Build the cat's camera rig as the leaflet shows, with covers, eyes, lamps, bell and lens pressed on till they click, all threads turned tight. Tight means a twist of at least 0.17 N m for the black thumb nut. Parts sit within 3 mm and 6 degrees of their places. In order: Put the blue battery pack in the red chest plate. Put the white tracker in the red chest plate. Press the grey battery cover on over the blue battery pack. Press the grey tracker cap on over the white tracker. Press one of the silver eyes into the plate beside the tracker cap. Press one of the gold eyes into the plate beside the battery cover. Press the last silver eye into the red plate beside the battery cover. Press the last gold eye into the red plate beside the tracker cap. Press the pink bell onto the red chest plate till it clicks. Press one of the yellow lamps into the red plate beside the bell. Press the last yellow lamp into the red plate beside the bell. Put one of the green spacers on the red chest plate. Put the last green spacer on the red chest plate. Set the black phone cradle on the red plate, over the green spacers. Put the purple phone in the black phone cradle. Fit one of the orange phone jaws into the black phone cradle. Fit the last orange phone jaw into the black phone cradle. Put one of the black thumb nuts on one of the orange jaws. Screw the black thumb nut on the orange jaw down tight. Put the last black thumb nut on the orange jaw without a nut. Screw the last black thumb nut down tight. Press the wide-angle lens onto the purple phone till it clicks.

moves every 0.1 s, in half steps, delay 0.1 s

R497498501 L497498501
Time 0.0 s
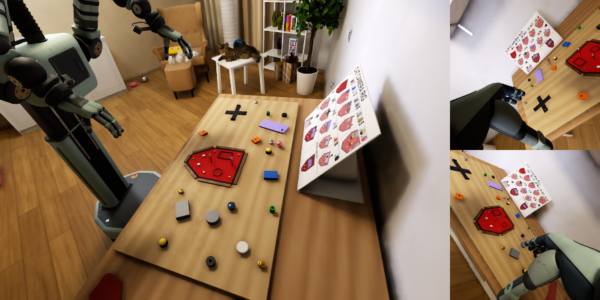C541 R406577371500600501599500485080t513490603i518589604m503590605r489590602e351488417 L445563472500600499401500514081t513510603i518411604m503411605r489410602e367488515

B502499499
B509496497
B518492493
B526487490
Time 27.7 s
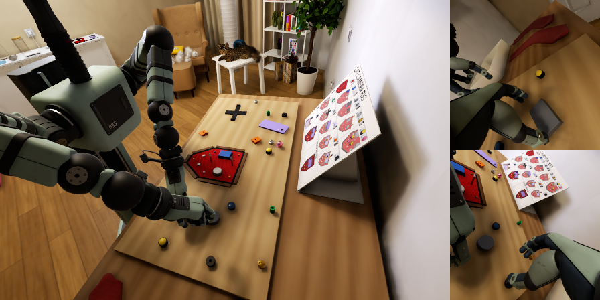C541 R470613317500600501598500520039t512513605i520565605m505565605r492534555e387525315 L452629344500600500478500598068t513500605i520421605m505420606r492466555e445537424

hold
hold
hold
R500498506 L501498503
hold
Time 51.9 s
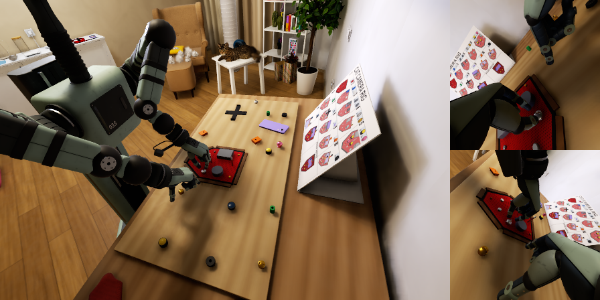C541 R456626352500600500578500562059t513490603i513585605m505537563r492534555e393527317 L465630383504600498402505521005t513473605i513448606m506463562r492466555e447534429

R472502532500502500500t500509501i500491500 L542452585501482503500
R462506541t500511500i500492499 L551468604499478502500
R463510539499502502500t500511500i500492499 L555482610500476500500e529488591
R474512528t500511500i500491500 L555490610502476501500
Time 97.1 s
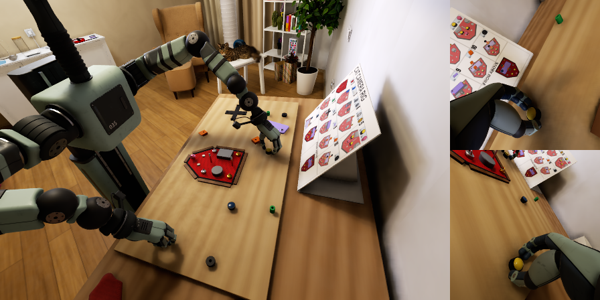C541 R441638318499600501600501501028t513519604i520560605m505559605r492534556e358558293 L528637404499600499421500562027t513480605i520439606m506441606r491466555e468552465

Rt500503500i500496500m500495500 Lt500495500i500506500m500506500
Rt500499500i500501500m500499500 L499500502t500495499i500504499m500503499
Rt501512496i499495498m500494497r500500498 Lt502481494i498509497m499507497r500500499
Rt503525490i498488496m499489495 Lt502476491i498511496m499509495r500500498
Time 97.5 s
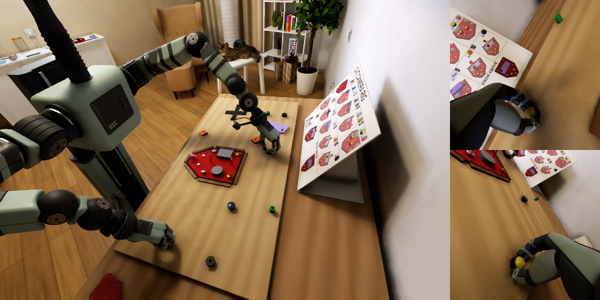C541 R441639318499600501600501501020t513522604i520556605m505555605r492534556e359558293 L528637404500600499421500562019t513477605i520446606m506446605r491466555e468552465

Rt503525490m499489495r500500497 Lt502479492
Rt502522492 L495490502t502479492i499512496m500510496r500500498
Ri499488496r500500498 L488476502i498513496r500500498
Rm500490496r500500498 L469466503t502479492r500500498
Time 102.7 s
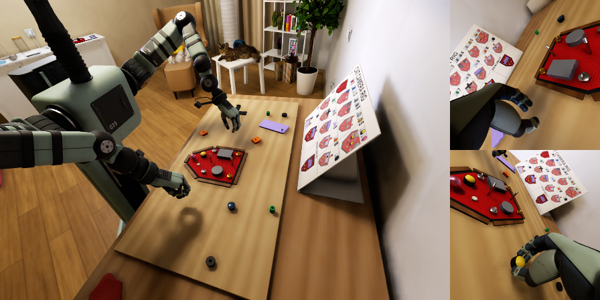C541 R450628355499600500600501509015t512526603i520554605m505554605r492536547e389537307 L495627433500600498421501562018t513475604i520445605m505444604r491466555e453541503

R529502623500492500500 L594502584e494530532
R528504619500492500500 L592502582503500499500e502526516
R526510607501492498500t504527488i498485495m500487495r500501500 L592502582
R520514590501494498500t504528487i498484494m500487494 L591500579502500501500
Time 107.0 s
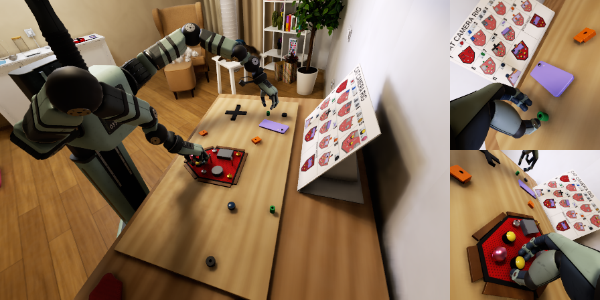C541 R460637393502600501598498518026t512520604i519559605m504558604r492537547e423536345 L537628471500600499421500562025t513479604i520442605m505442605r491466556e456552506

Rm501503501r500499504
Rm501502501r500499504
Rr500499504
Rm500501500r500499504
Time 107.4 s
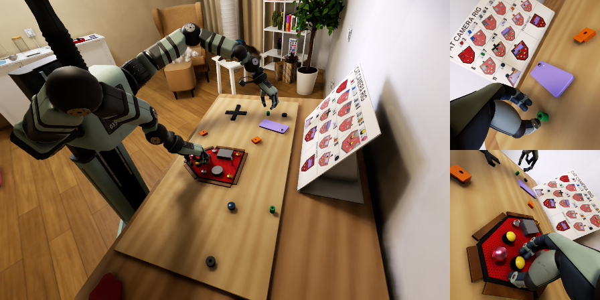C541 R460637393502600501598498518034t512515605i519563606m505562605r492535551e423536345 L537628471500600499421500562025t513479604i520442605m505442605r491466556e456552506

hold
hold
R498478499 L496512499
R501454496 L497526497
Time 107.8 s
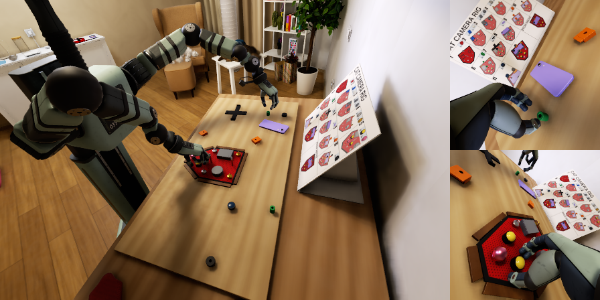C541 R460637393502600501598498518035t512515605i519563606m505563605r492534555e423536345 L537628471500600499421500562025t513479604i520442605m505442605r491466556e456552506

R518436481500502500500 L498530499
R536432463t500503500i500498500m500499500 L498526499t500498500i500501500m500502500
R559450444500504500500t500505500i500495500m500495500 L497518497t500495500i500504500m500505500
R575476431499506502500t500505499i500498500m500498500 L497510497m500505500
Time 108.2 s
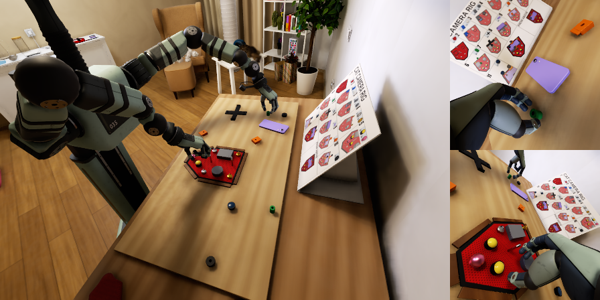C541 R464625389502600501599498517034t512516605i519563606m505563605r492534555e416528340 L537635471500600499421500562024t513479604i520442605m505442605r491466556e458555505

R581496427499508502500t500502500i500499500e503530460 L499506497t500496500i500504500m500505500
R583504427500508500500i500499500m501500500 L498502499t500497500i500504500
R581510427500506500500t500505499i500496499m500497499r500500499 Lt500497499i500501500m500502499r500500499
R578512428500506500500t500501500i500498500m500499500r500499500 Lt499500500m500501500
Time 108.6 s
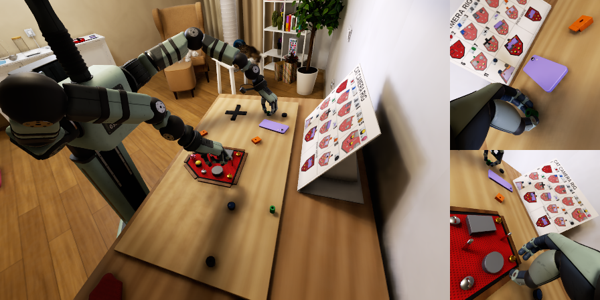C541 R482622373501600501599499511028t512520605i519560606m505560605r492534555e415533332 L538637470500600499421500562014t513474604i520447605m505448605r491466556e458556505

R580514428500506500500m500498500 Lt500499500i500501500
R580516428500506500500 Lt500494499i500503500m500504499
R581516427500508500500 Lt501488496i499506498m500506497r500500498
R578514428501508498500 Lt501487496i499506498m500507497
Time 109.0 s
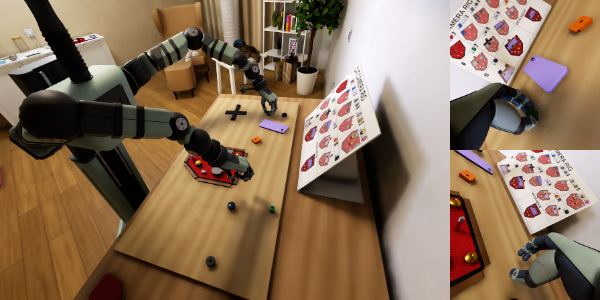C541 R500626357500600501600500507024t512521605i519558606m506558605r492533555e420541331 L537636471500600499421500562012t513473604i520448605m505449605r491466555e458556505

R574510432501506498500 Lt500490496i499504498r500500498
R565506440500506500500 Lt500489497i499505499m500507497r500500498
R550502455 Lr500500498
R534500468501504498500 Lt500488496m499508497r500500498
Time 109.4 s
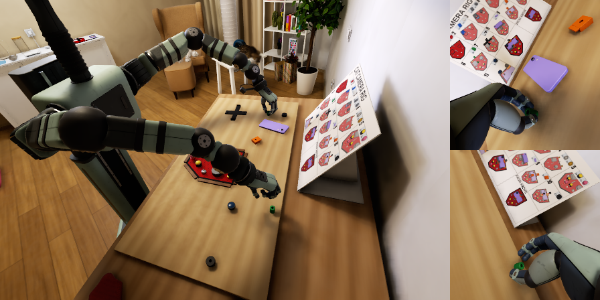C541 R517629343499600501600501502024t512521605i519558606m506558605r492533555e427552335 L537637470500600499421500562009t513471604i519450605m505449605r491466552e458556505

R516500482 Lt500490497i500504499m499506498r500500498
Lt500493497i500502499m500505498r500500498
Lt500495498i500501499m500504498r500499498
R496496499 Lt499497499m500503499
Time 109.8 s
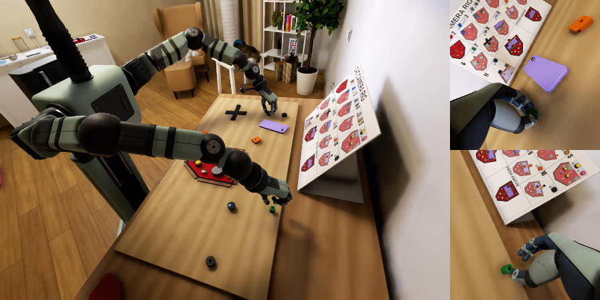C541 R522629339499600501600501501024t512521605i519558606m506558605r492533555e430557338 L537637471500600499421500562009t513471604i520450605m505449605r491466550e458556505

Lt500496499i500501500m500504499
Lt500492498i500503500m500505498r500499500
Lt500489497i499503499m500506497r500499499
Lt500490497
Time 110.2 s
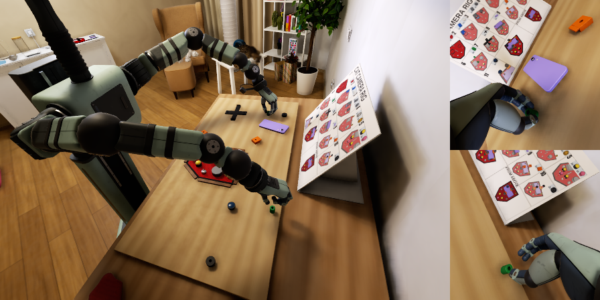C541 R522629339500600501600500501024t512521605i519558606m506558605r492533555e430557338 L537637471500600499421500562010t513472604i520450605m505449606r491465549e458556505

Lt500493498m500505498
R496498500 Lt500495499i500502500m500504499
hold
Lm499505498
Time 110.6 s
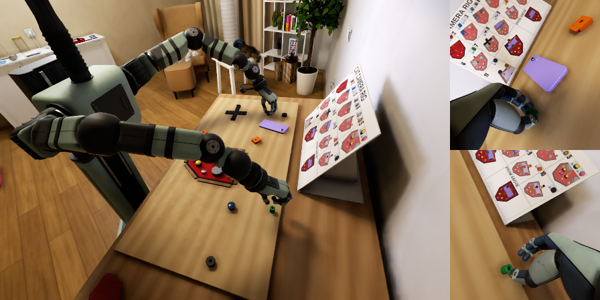C541 R522629339500600501600500501024t512521605i519558606m506558605r492533555e430557338 L537637471500600499421500562009t513472604i519450605m506449605r491464548e458556505

R494506498 L493490495t500496499i500500499m499504499r500500501
R491520496 L488478491t500497499m500503499r500501502
R491530496 L475470475t500498499i500499500m500502499r500501503
R493532495498500499500 L454466452
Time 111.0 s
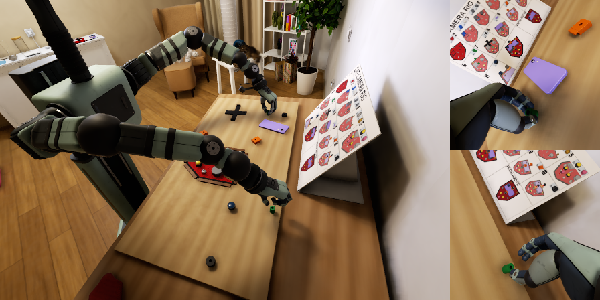C541 R521631339500600501600500501024t512521605i519558606m506558605r492533555e430558337 L537635470500600499421500562010t513472605i520450605m505449606r491465549e457555505

R495526496t500504500i500496500m500497500 L435468431t500497499i500501500r500500502e483476510
R496516499500500500500t500505500i500494500m500496500 L420470415t500494498i500503499m500504498
R496508500t500505500i500494500m500496500 L413470405t500492498m500505498r500500499
Rt500505500i500496500m500496500 L410472402499500497500t500492498i499503499r500500498
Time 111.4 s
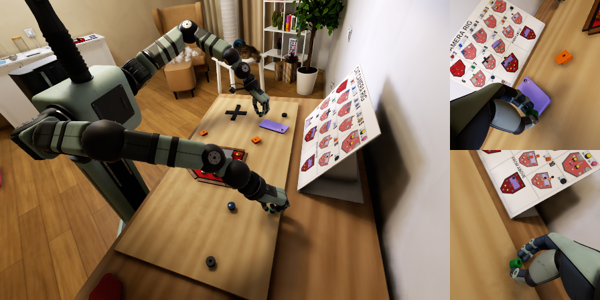C541 R521637338500600501600500501019t512524605i519555606m506555605r492533555e430561337 L524628455500600499422500562010t513472604i520450605m505449605r491465551e453549508

R496500499t500503499i500498499m500499500 L410478402t500490497i499503499m500506497
Rt501508498i500495499m499496499r500501498 L410480402t500491497r500499498
Rt501512496i499493498m499494498r500500497 L410480400t500492498m500506498r500499498e516466442
Rt501507498i500495499m500497499 L409482399
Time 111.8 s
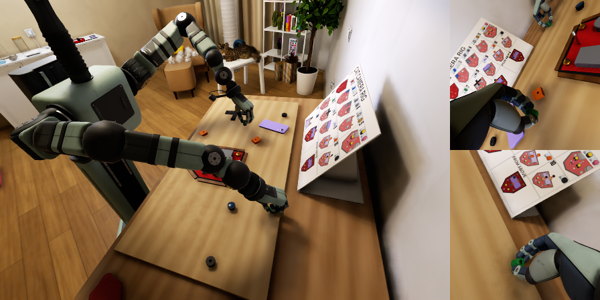C541 R521637338500600501600500501011t513528604i520551605m505552605r492534555e430561337 L505623434502600499421502562009t513471604i520450605m506450605r491465549e453541502

Rt501505499r500500498 L408486401
Rr500500498 L408488401498500499500t500493498i500502500m499505498r500500499
Rt501506498m500498499r500500498 L413490405t500495498i500501500m499504498
Rm500497499r500500498 L419496412t500497499m500503499r500500501
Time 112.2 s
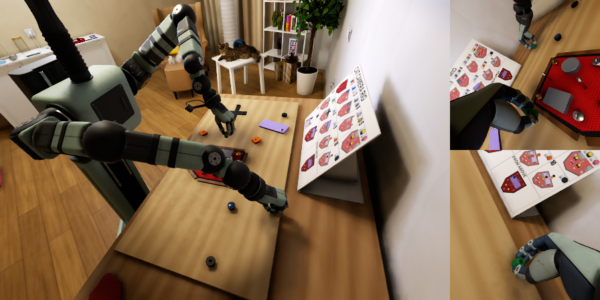C541 R521637338500600501600500501009t512529604i520550605m505551605r492534552e430561337 L485620412502600499422502562009t513471604i520450605m506450606r491464548e456532483

Rt501505499m500498500r500501498 L435504431t500498499i499500500r500501502
Rt501504499 L457514457498500499500m500502499r500501503e502504436
Rr500501499 L478516479r500501503e508512464
Rt501503499i499497499m500499499r500501500 Lt500496499i500501500m500503499e506510485
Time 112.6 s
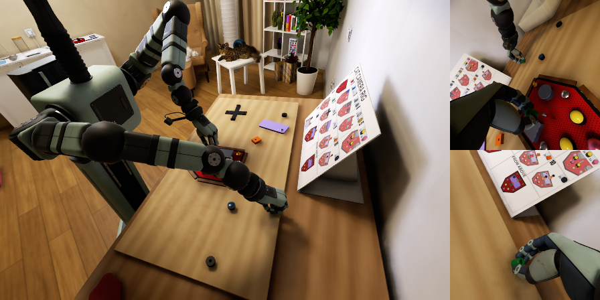C541 R521637338500600501600500501009t512529604i520550605m505551605r492534549e430561337 L472621396502600498422503562010t513473604i519450605m505450606r491465549e455527463

Rr500500501 L497500501500500500500t500493498i500502499m500504498
Ri499498499 Lt500492498i500503499m500505498r500499498
Rt501504499m500499500r500500501
Rt501505499
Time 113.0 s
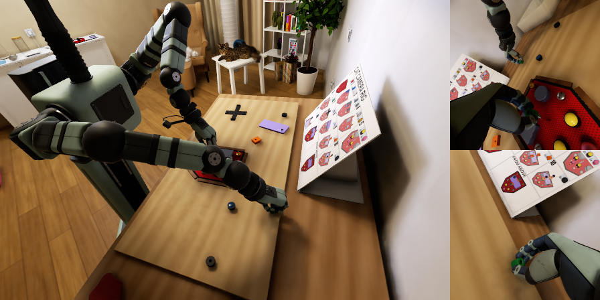C541 R521637338500600501600500501010t512528604i520549605m505551605r492535550e430561337 L471623395502600498422503562009t513472604i520450605m505450605r491465551e455528461

Rt501506498i499496499m500498499 Lr500499498
Rr500500499 L501498503t500494498
R499498504t501506499 Lr500500499
L499500502t500495499i500502500m500504499
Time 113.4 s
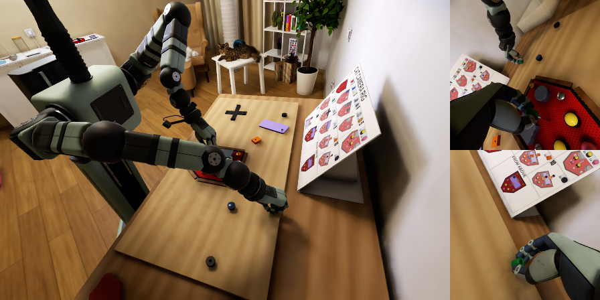C541 R521637338500600501600500501009t513529604i520550605m505551605r492535550e430561337 L471622396502600498422503562009t513472604i520450605m505450605r491464548e455528462

Rr500501499 Li500501500r500501501
hold
Rt501503499i500497499m500499500 Lt500497499m499503498
Rr500499501 L497502503496500499500i500500499r500500502
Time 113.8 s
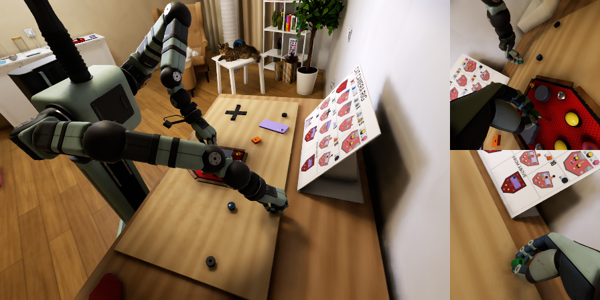C541 R521637338500600501600500501009t512529604i520550605m505551604r492536549e430561338 L471623396502600498422503562010t513472604i520450605m506450606r491465548e455528462

L497506503493500497500t500498500m500502499r500501503
Rt501502499i499498499r500499502 L499508504t500498500i500499500m500501500
Ri499499500m499500500r500500502 L499508502t500495499i500501500m500502499
Rr500500502 L497510501
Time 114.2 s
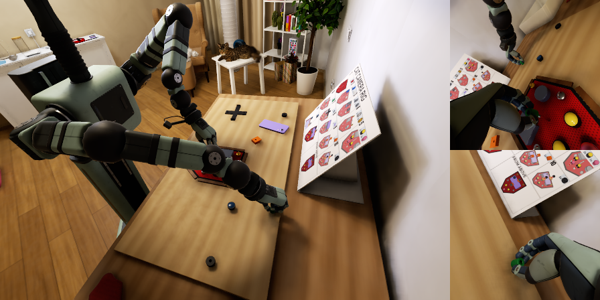C541 R521637338500600501600500501010t513528604i520549605m505551605r492535550e430561338 L471624396504600495422506562011t513473605i520450605m505450605r492466551e456529463

Rt501505499i499498500m500499500 L498512499m500503499
Rt501506499i499496499r500500499 L497520501t500496499
Rm501498499 L497528501t500497499
Rm500498499r500500498 L497534501t500498499m500502499
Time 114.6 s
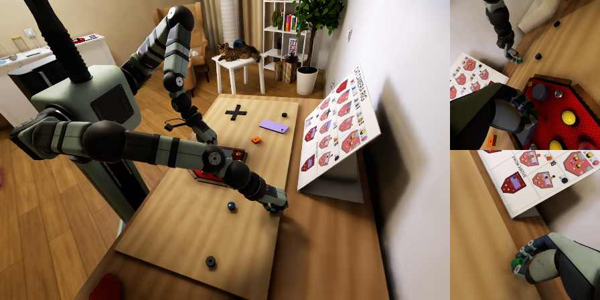C541 R521637338500600501600500501009t513529604i520550606m505551605r492535552e430561338 L471627396503600495422506562010t513472605i520450605m505450605r491466551e458532461

Rt500503499i500497499 L497534501i499500500r500500501
Rm500499500 L497528501
Rt500502499r500500501 L497520501t500499500
Ri500498499r500500502 L497510501i500501500m500501500
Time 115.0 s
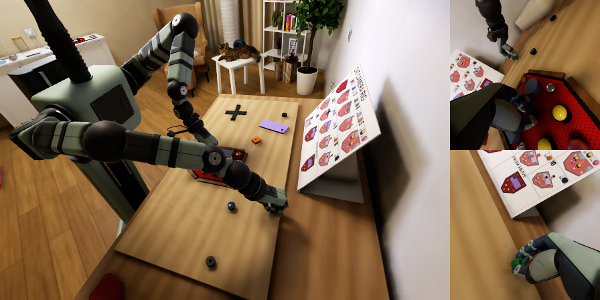C541 R521637338500600501600500501009t513528604i520550606m505551605r492535550e430561337 L471634396503600495422506562010t513472604i520449605m505450605r491466552e461536458

Rt501502500m500500499 Lt500501500i501500500m500499500r500500499
Rr500500502
Rt501505499m500499499 Lt500501500i500499500m500499500
Rm500499500r499500500 Lt500501500i500498500m500499500
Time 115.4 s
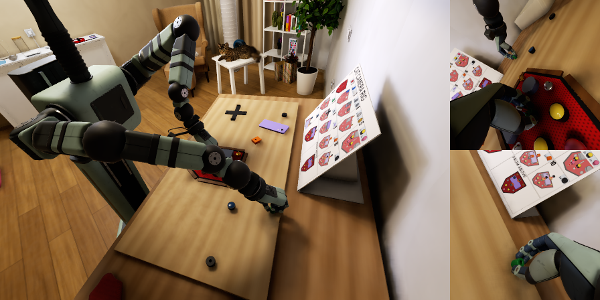C541 R521637338500600501600500501010t513527605i520549605m505551604r492535552e430561337 L471636396503600495422506562012t513473604i520449605m505449606r491466552e461537458

Rr500500499 Lt500503500i500496500m500497500
Rt501504499i499497499 Lt500504500i500496500m500495500
Lr500500501
Lr500500503
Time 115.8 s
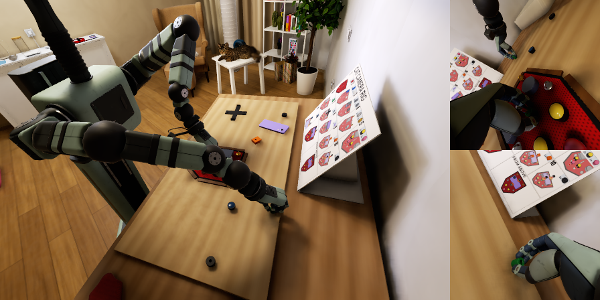C541 R521637338500600501600500501009t513528604i520550605m505551605r492535552e430561337 L471636396503600495422506562017t513476604i520446605m505446605r491466551e461537458

Rt501503499 Lt500501500i500499500
Lr500500503
hold
Rt501504499
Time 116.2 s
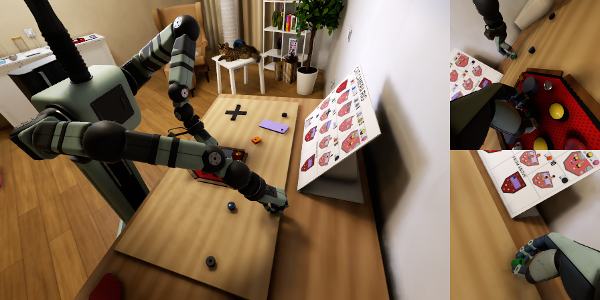C541 R521637338500600501600500501010t513528604i520550605m505551605r492535551e430561337 L471636396503600495422506562021t513477604i520444605m505443606r491466555e461537458

Rt501505499m500498500
Ri499496499r500500499 L499494502
R493488506m500498499r500500498 L499476502
R489476513i499497499 L499452504
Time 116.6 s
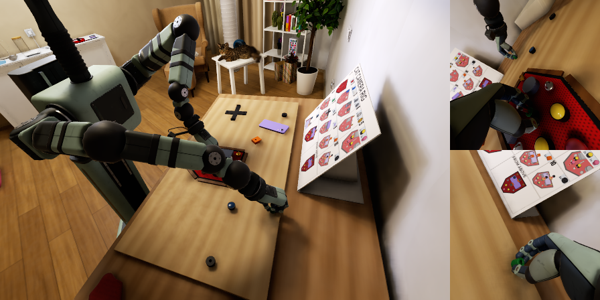C541 R521637338500600501600500501009t513528604i520550605m505551605r492535551e430561337 L471635396503600495422506562021t513477604i520444605m505443606r491466555e461537458

R477470532t501503499m500499499 L505428526500504500500e480464567
R466468553i500498499r500500501 L514416553500508500500
R457468576502500501500t500502499m500500501r500500502e484458496 L526436586501514503500
R449468592t500503499e485458500 L534466610501518503500
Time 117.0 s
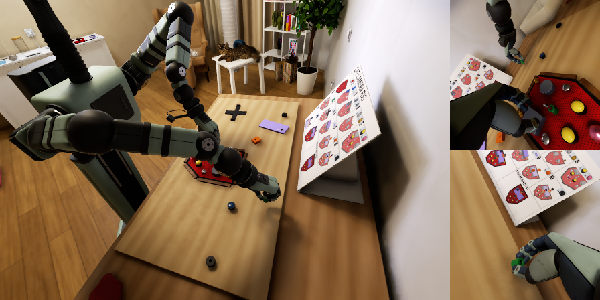C541 R516631347500600501600500501010t513528604i520550605m505551604r492535550e428553336 L474619404504600495425506565022t513477604i520444605m505443606r491466555e456529472

R447470597502500501500t500504499m500499500 L537492618501520503500
R444470598t501506499i499497500m500498499r500500499 L537506618504520501500
R440472597503500499500 L537512618504520501500
R442476593i499496499m500498499 L535518617502520501500e446584610
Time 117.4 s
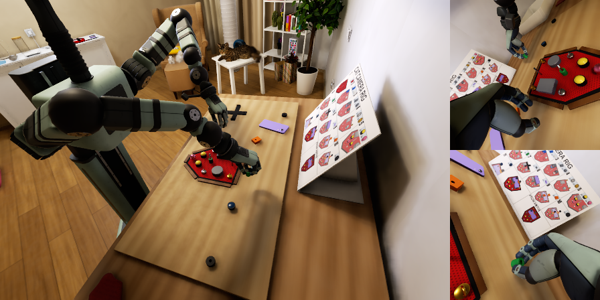C541 R504625368500600502600500500009t513529604i520550606m505551605r492535551e424543338 L482618430501600496435504576022t513477604i520444605m505443606r491466555e448539507

R447482585502500501500t501503499i499497499 L536524615503520499500e448588589
R456488573t501502499m500499499 L536528615504520500500e453580563
R469500550i500498499r500500501 L536528615504520501500
R481508527t501502500 L535526613504520500500
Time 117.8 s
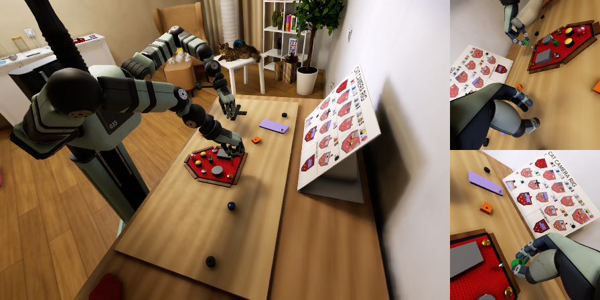C541 R493621386500600504600500500010t513528604i520549606m505551605r492535550e424537345 L490624456500600497447502585022t513477604i520444605m505443606r491466555e436558528

R489508511m500500501r500500502 L532524603504518500500e486542514
Rt500505499m500499500r500500501 L529518591504516500500
Rt500504499 L520512570503512499500
Rt500503499m500499499 L514504546503508499500
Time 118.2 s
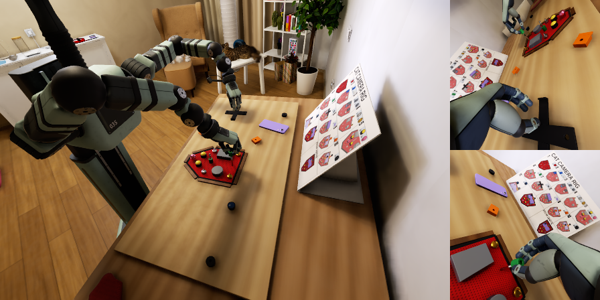C541 R492623389500600504600500500009t513528605i520549605m505551605r492535552e424537347 L497629478500600499458501591022t513477604i520444605m505443606r491466555e431568532

L506500524
Rt501501500i499499500
Rm500500501r500500501
hold
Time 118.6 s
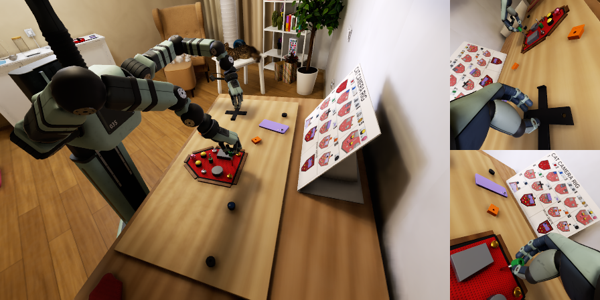C541 R492623389500600504600500500010t513527605i520550605m505551605r492535552e424537347 L498630483500600499461500592022t513477604i520444605m505443606r491466555e431568532

hold
Rt500501499m500500499r500499501
hold
L495498496
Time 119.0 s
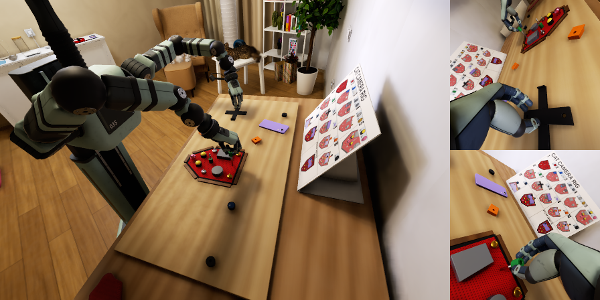C541 R492623389500600504600500500011t513527605i520550606m505551605r492534553e424537347 L498630483500600500461500592022t513477604i520444605m505443606r491466555e431567532

Rt500502500
Rt500506499i500497499m500498500
Rt501508498i500496499m500497499r500501498
Rt501507498r500500498
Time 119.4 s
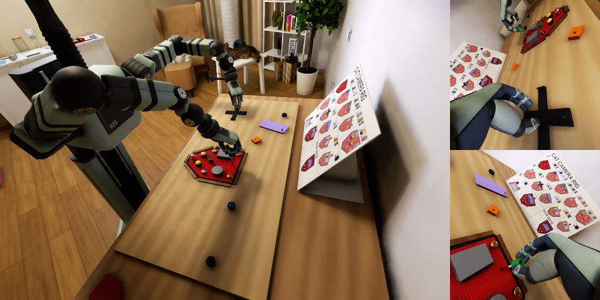C541 R492623389500600504600500500009t513528604i520550605m505551605r492534554e424537347 L498630482500600500461500592022t513477604i520444605m505443606r491466555e431568532

R498500499503500499500t501503499i499498499m500499499r500500498
R499506497r500501498
R499508497503500499500t500502499m500499500r500501499
R499508497t500503499
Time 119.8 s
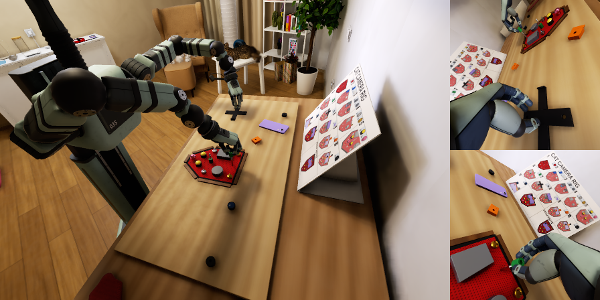C541 R492624389500600505600500500009t513528604i520550605m505551605r492535551e424537346 L498630482500600500461500592022t513477604i520444605m505443606r491466555e431568532

R496510499t500504499
R496510499t501505499i500497499m500498499
R498516499
R498524499r500500499
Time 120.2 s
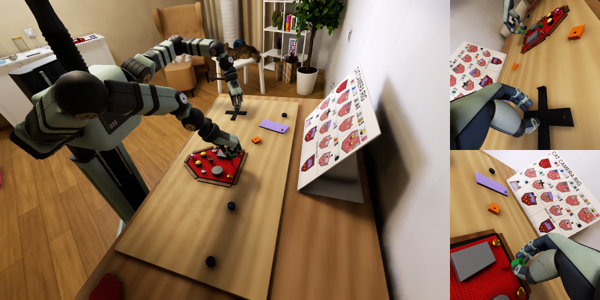C541 R492626388501600505600499500009t512528604i520549605m505551605r492535551e425539346 L498630482500600500461500592022t513477604i520444605m505443606r491466555e431568532

R498530499
R498534499
R498532499t501504499m500499500
R498524499i499498500r500500501
